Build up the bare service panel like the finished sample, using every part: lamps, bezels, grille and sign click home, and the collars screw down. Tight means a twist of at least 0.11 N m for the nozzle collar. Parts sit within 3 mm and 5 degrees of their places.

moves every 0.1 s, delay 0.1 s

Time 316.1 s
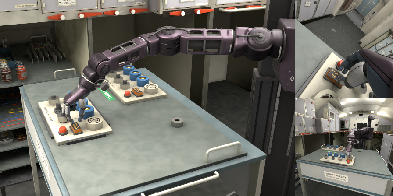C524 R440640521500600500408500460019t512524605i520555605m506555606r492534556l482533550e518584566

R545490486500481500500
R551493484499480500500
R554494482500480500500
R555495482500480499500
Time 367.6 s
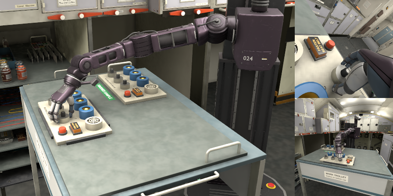C524 R425648539495600494435492424047t512509605i520569605m506569605r492534555l482533550e493599602

Rt500504500i500495500m500495500
Rt500504500i500495500m500498500
Rt500501500i500501500m499500500
R502499500500501501500t500505499i500498499m500497499
R502499500500508501500t501511498i499495499m500494498r500500498l500500498
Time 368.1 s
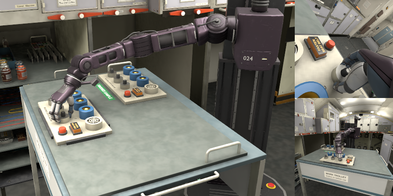C524 R425648539495600494435492424039t512513605i520564606m505565606r492534555l482533550e493599602

R502499500500515500500t501515498i499492499m500492498
R502499500499520500500r500500497l501500498
R501499501500521500500t503515498i499492499m499491498l501500498
R501499501500522500500t505514498r500500498e500498496
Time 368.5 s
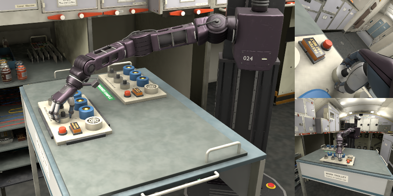C524 R425648539494600495424492436036t510515604i520563605m506564605r492534553l482533548e493598604

R501499501500522500500t506514498m499490498r500500498l500500498
R501499501500522501500r500500498l500500498
R501499501500522501500
R501499501499521500500t507515497r500500498l500500498
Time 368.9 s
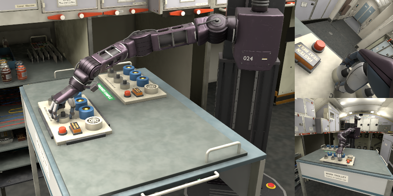C524 R425648539492600497409492460036t509515604i520562605m505564606r492533551l483533546e493598602

R501499501500522500500
R501499501500522500500t509515497r500501498l500501499
R502499499500520500500
R503499499500513500500t510516497m500493497l500501499
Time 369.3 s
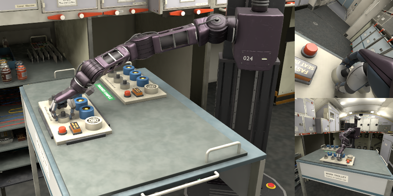C524 R425648540491600500401491488035t509515604i521562605m505563606r492533549l482533544e495600596

hold
R503499499499502500500t513515497r500501499l500501499
hold
hold
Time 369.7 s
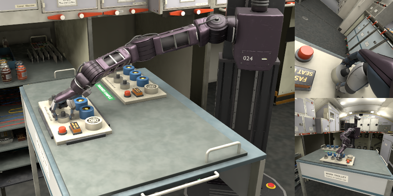C524 R425648540491600501400491500035t508515604i521563605m506564605r492534548l482534543e495600593

Ri497491499m499491498r499501499
R502498498t507507499i499496499m499495499
Rt500500501i501500500m500499500r500499500
Rt500498500i500502500m500502500r501499501
Rt500497500i500504500m501504500
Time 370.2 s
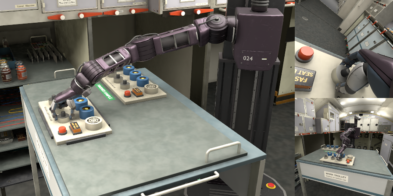C524 R425648540491600500400491500038t507514604i521564605m505565606r492535547l482535543e496600593

R502492499500500500500t502490500i499511500m500510500r500500502l500500501
R502482500t504482500i500518500m500520499r500500503l500498504
R506473503500496500500t504485500m500515499l500499503
R513468507500489499500t503491500m500508500r500499505
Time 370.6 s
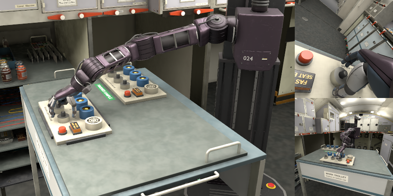C524 R425644539491600500400491500067t510500605i521579606m506580605r492534550l482533545e495599593

R521467511500484498500t502497500i499502499m500501500l501499502
R526469513500482497500i499500500r499500504l501499503
R528473513501482497500r499500502
R529477513501482497500
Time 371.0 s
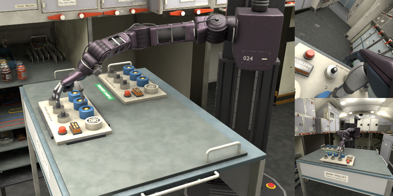C524 R433632543494600499402494479076t512495604i520583605m506584605r492534555l482532548e492593607

R529479513501482497500l500500501
R529481514501481496500l500500501
R528485513501481496500
R525491511501482497500
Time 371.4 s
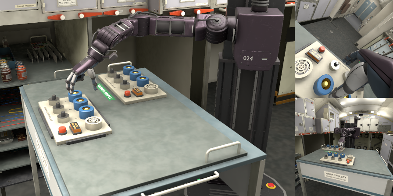C524 R444624549497600499410497456076t512495604i520583606m506584605r491534555l482532549e492583621

R519495508501486498500e503491517
hold
hold
hold
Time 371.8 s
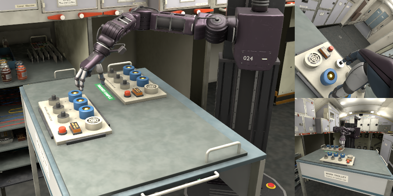C524 R450622551499600500418499442076t512495604i520583606m506584605r491534555l482532550e493579629

hold
hold
hold
hold
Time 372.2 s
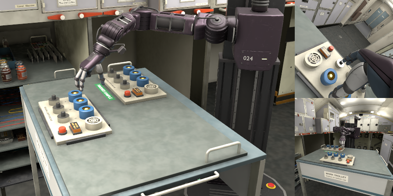C524 R450622551500600500418500443076t512495604i520583606m506584605r491534555l482532550e493579629

hold
hold
hold
hold
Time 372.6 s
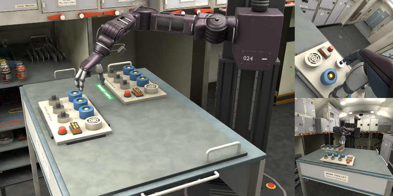C524 R450622551500600500418500443076t512495604i520583606m506584605r491534555l482532550e493579628

done
